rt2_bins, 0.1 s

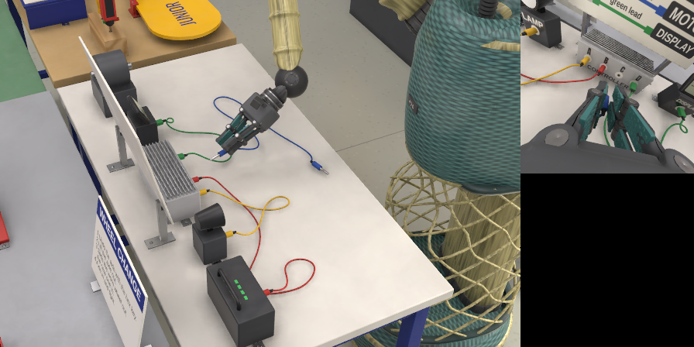R 694 -20 91, 79 28 -54, 40 -91 10, 13. Camera 966 1433 1313, -18 -72 -67, -97 23 2

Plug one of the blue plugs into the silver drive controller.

0 138 129 123 136 124 120 255
